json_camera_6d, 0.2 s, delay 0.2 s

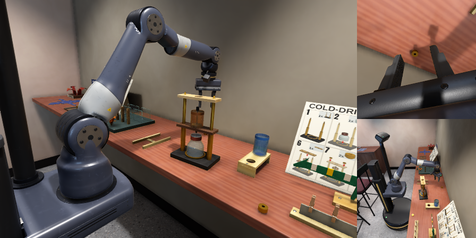R 129 -66 916, -4 93 35, -100 -2 -6, 46. Base. Camera 360, 4 -96 -27
{"arm": {"position": [0.129, -0.066, 0.916], "rotation": [0.048, 0.355, -0.934, -0.998, -0.021, -0.059], "gripper": 0.046}, "base": [0.000, 0.000, 0.000]}

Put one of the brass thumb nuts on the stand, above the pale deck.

{"arm": {"position": [0.141, -0.011, 0.995], "rotation": [-0.267, 0.372, -0.889, -0.964, -0.106, 0.245], "gripper": 0.046}, "base": [0.000, 0.000, 0.000]}
